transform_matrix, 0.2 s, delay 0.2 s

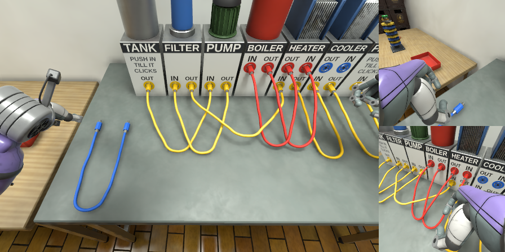R 425 -403 191, -26 41 -87, 96 17 -20, 16, tips 17 25 107, 17 68 108, 6 43 74, -10 40 66. L 471 328 126, 48 -20 -86, -33 -94 4, 16, tips 17 -25 107, 17 -69 108, 6 -43 75, -10 -40 66. Base. Head 0 52. Camera 143 0 501, 62 0 -79, 0 -100 0
right matrix: -0.066 0.964 -0.259 0.425 0.894 0.173 0.414 -0.403 0.444 -0.204 -0.873 0.191; gripper: 0.016; thumb: 0.017 0.025 0.107; index: 0.017 0.068 0.108; middle: 0.006 0.043 0.074; ring: -0.010 0.040 0.066
left matrix: 0.815 -0.330 0.477 0.471 -0.263 -0.943 -0.204 0.328 0.517 0.041 -0.855 0.126; gripper: 0.016; thumb: 0.017 -0.025 0.107; index: 0.017 -0.069 0.108; middle: 0.006 -0.043 0.075; ring: -0.010 -0.040 0.066
base: 0.000 0.000 0.000
head: 0.000 0.906

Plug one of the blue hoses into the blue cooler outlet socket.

right matrix: -0.067 0.964 -0.258 0.425 0.893 0.173 0.415 -0.403 0.445 -0.203 -0.872 0.191; gripper: 0.015; thumb: 0.017 0.026 0.106; index: 0.017 0.069 0.108; middle: 0.006 0.044 0.074
left matrix: 0.845 -0.062 0.531 0.489 -0.052 -0.998 -0.035 0.317 0.532 0.002 -0.847 0.049; index: 0.016 -0.069 0.108
head: 0.002 0.906
